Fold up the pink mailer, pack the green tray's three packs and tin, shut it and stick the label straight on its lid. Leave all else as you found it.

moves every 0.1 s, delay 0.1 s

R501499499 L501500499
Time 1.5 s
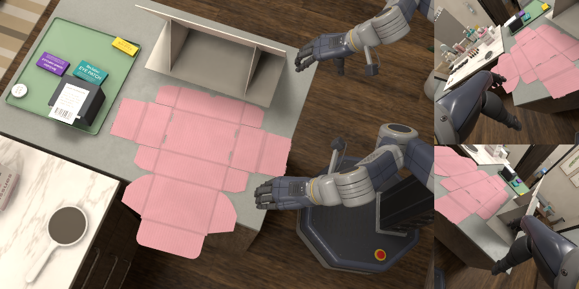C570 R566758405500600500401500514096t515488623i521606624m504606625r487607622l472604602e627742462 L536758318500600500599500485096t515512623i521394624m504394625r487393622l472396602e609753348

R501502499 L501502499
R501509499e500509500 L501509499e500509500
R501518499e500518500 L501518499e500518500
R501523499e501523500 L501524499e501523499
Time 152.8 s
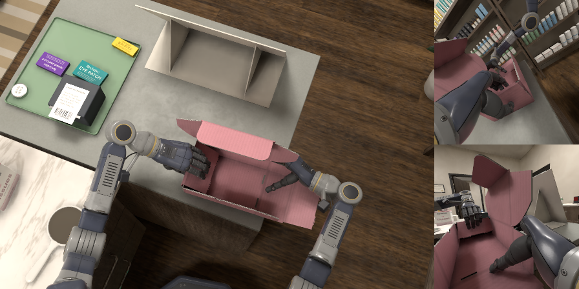C570 R529791343414551503471447579096t520489624i523601625m504607626r487607622l472605602e547775256 L476789340529595492408530526041t515470623i521413626m504415625r488406622l473416609e412771288

L504501499502499510500
L501501500501500502500t500496499
L499501500498500493500
L498501500496500486500
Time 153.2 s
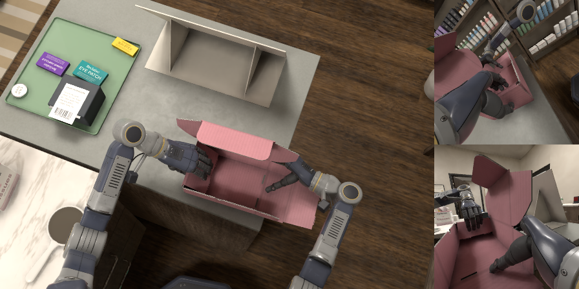C570 R529791343414551503471447579096t520490624i523601625m504607626r487607622l472605602e547775256 L477789340525597493407526526041t515470623i521414626m504415625r488406622l473416609e413771288

L498501501496500484500t501495499i500501500m500502500r500501500
L498501501496500485500t501494499i500502500m500503500
L499500500497500490500
Lr500501500
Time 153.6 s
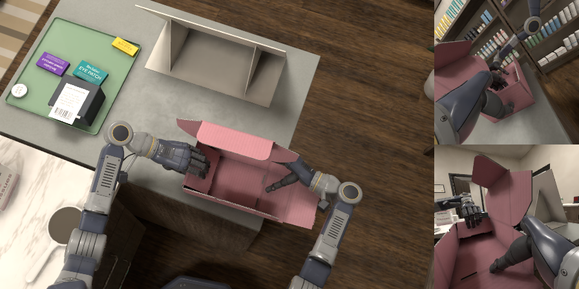C570 R529791343414551503471447579096t520489624i523601625m504607626r487607622l472605602e547775256 L476789340543589488414545524040t516470623i521415626m504415625r488407622l473416609e413773286

Lt500496499i500499500m500502500
hold
hold
L504501499502500507500
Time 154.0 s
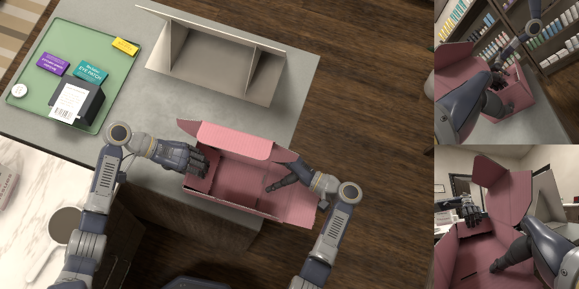C570 R529791343414551503471447579096t520489624i523601625m504607626r487607622l472605602e547775256 L476789340544589488414546524041t515471623i521414626m504415625r488407622l473416609e413773285

L506501498504500514500
L507501498504500517500r500501500
L507501498504500516500t501495499
L505501498503500510500t501494499m500501500
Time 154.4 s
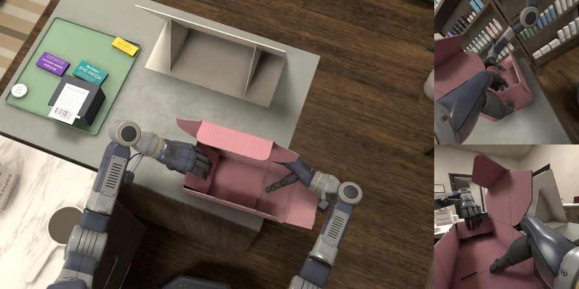C570 R529791343414551503471447579096t520489624i523601625m504607626r487607622l472605602e547775256 L477789340523597494406524525042t515472624i521414626m504416625r488408622l473416609e413771288

L503501499501500502500t501492498i500501500r500501500
L501501499498501493500t501490498i500502500
L500501500496501486500t501489497r500501500
L500501500495500484500t501488497i500502500m500502500r500501500
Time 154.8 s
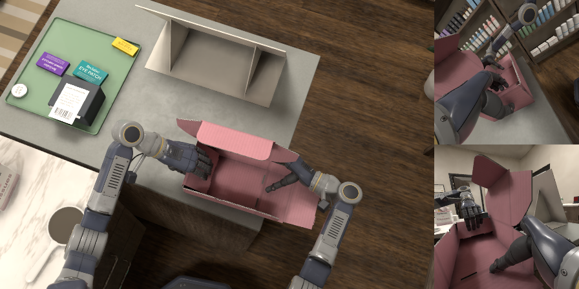C570 R529791343414551503471447579096t520489624i523601625m504607626r487607622l472605602e547775256 L477789340530595492409532525042t515472624i521415625m504415625r488409622l473416609e413771287

L500501499496500485500t501487497i500502500r500502500
L502501499497500490500m500503500
Li500502500
Lt501490498i500501500m500502500r500501500
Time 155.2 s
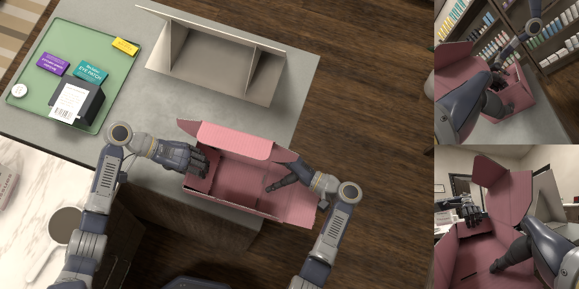C570 R529791343414551503471447579096t520489624i523601625m504607626r487607622l472605602e547775256 L477789340544589488414545523041t515472624i521416625m504416625r488411622l473416609e413773286

Lt501494499i500498500m500501500
hold
hold
Lm500501500r500501500
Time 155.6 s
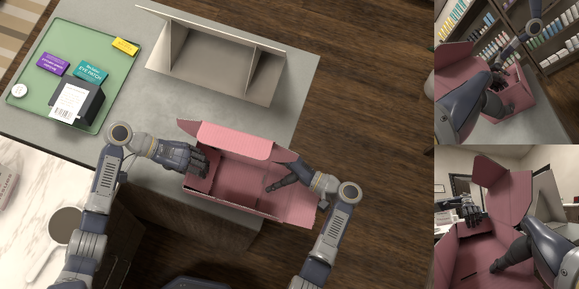C570 R529791343414551503471447579096t520489624i523601625m504607626r487607622l472605602e547775256 L477789340544589488414545523043t516473624i521414626m504415626r488411622l473416609e413773286

L504502498501501501500
L503502499502501507500
L503501499503500512500e496495506
L503501500504500514500r500501500
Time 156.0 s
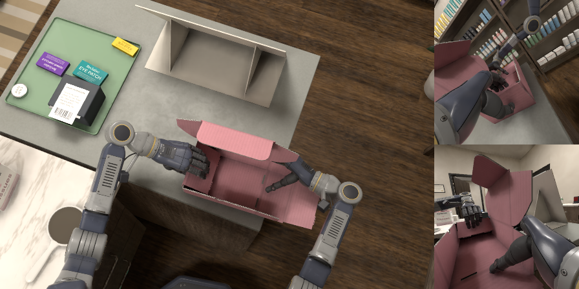C570 R529791343414551503471447579096t520489624i523601625m504607626r487607622l472605602e547775256 L477789340535593490410536525042t516472624i521414626m504415625r488412622l473416609e413772287

L502500500503500513500
L501500500l500501500
L500500500501500502500
Li500501500r500501500
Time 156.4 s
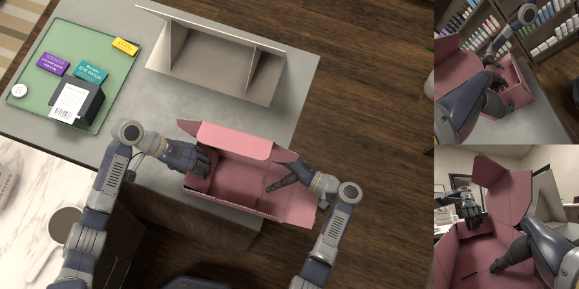C570 R529791343414551503471447579096t520489624i523601625m504607626r487607622l472605602e547775256 L477789340524597493407525526040t516470624i521414626m504415625r488413622l473417609e412770289

Lt499495499m500502500
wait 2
Lt499499501i500503500m500503500r500502500l500503500
Lt500485499i500512500m500511500r499512500l499514501
Li502507502r496508502
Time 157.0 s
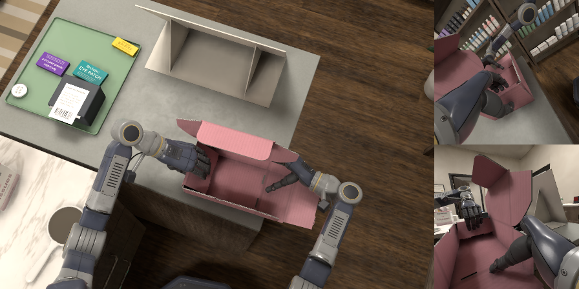C570 R529791343414551503471447579096t520489624i523601625m504607626r487607622l472605602e547775256 L477789340524597494407525526038t516470625i521417626m504417626r488416622l472421609e412770289

Lt501484498i504507502m500508500r497508502l499512501
Li504508501m500503500r498507502l500511500
Li504508501r501510501l500512499
Lt500488497i501507501m500505500r501510500l501514498
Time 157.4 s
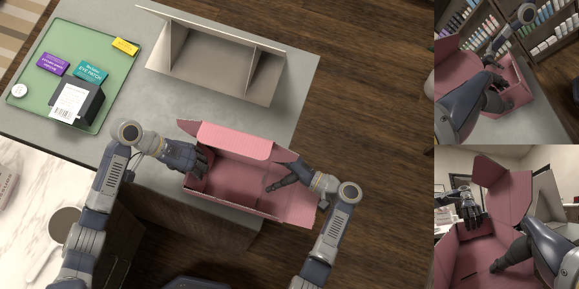C570 R529791343414551503471447579096t520489624i523601625m504607626r487607622l472605602e547775256 L476789340524597494407524526027t516467626i526426628m504424626r485426624l471432611e412770289

Li500505501r502511499l501514497
hold
hold
Lr502512497
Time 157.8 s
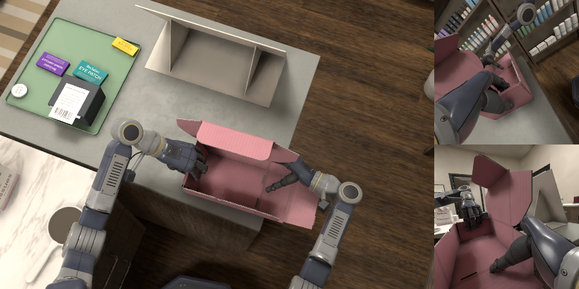C570 R529791343414551503471447579096t520489624i523601625m504607626r487607622l472605602e547775256 L476789340523597494407524527024t515468626i526431629m504428626r486436624l470439610e412770289

Lr501513496
L502502500500499500500t499492498i496516497m500506499r501505498l503504499
L498504501501499503500i495519497
L494506501501499506500m500506499
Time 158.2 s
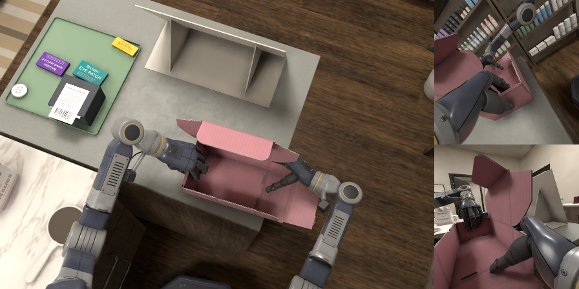C570 R529791343414551503471446579096t520490624i523601625m504607626r487607622l472605602e547775256 L476789340521598494406522527018t515469626i523439628m504432625r487438623l471439610e412769290

L494506501501498505500t500493498i498508497m500505500l502502500
Li499509497m500505500
L494506502499499499500i499509497m500505500
L494506502499499497500m500505500r500504499
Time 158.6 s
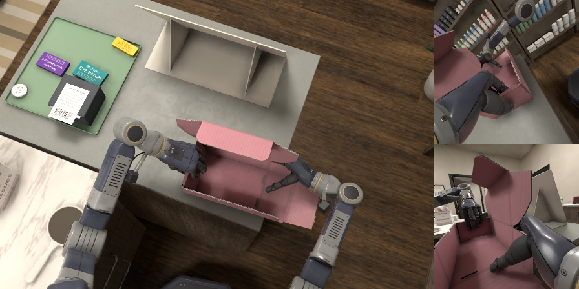C570 R529791343414551503471446579096t520491624i523601625m504607626r487607622l472605602e547775256 L476789340519598495406520527015t515468626i522439628m504437626r487438623l471439610e412769290

L494505502499499497500t501486496i499517495m500501499r501505498
L494504502498499496500t502472490i498524492m500505498r501506498l501504499
L493504502497499492500t504459481i497531488m500508496r501508497
L493503502496499487500t505456478i495532487m500509496l501505499
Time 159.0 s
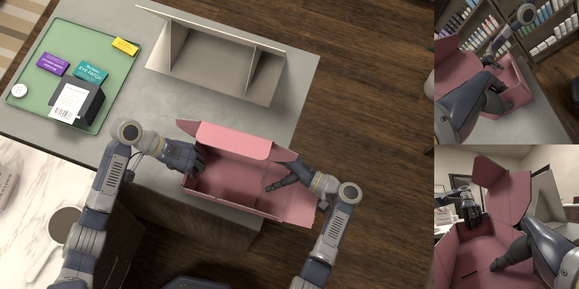C570 R529791343414551503471446579096t520491624i523601625m504607626r487607622l472605602e547775256 L476789340527596492408528526014t515468626i524440628m504438625r487438623l471439610e412770288

L493503502496499486500t505457478
L493503502496499486500l502507498
Lm501506497l503508498
L496502501499499495500
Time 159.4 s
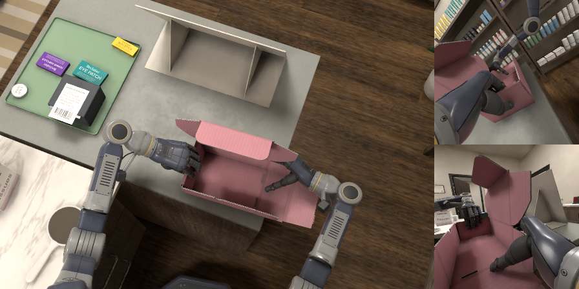C570 R529791343414551503471446579096t520492624i523601625m504607626r487607622l472605602e547775256 L475789341541590488413543525012t515468625i523441628m504440625r487439623l471437610e412772286

L496502501
hold
L496502501499499497500
L497502501500499501500
L498503500501499505500
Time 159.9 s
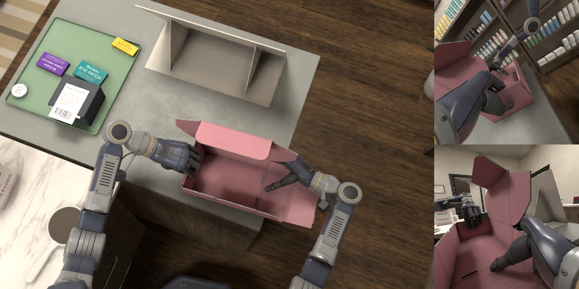C570 R529791343414551503471446579096t520492624i523601625m504607626r487607622l472605602e547775256 L475789341539591489412541525012t515468625i523442628m504440625r487439623l471437610e412772287

L499503500502499507500
L499503500502499508500
L499503500502499508500
L499503500502499509500
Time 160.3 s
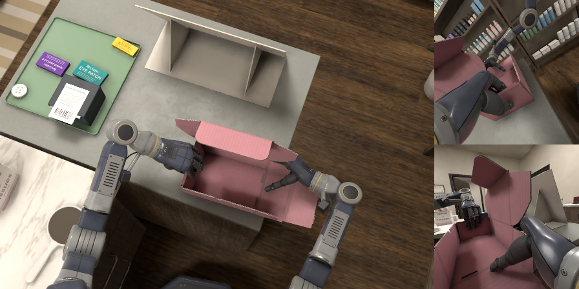C570 R529791343414551503471446579096t520492624i523601625m504607626r487607622l472605602e547775256 L476789340527596493408528526011t515467625i523442628m504440624r487440622l471440610e412770288

L498503500501499506500
L497504501499499501500
L496504501497499493500
L494503501496499486500
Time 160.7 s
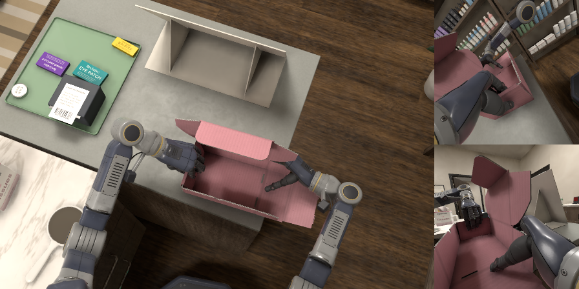C570 R529791343414551503471446579096t520492624i523601625m504607626r487607622l472605602e547775256 L476789340522597494406523526011t515468625i523443627m504441624r487441622l471441610e412770288

L494503501495499484500
L495503501495499485500
L496503501497499490500i496528488m500503499r501505498
hold
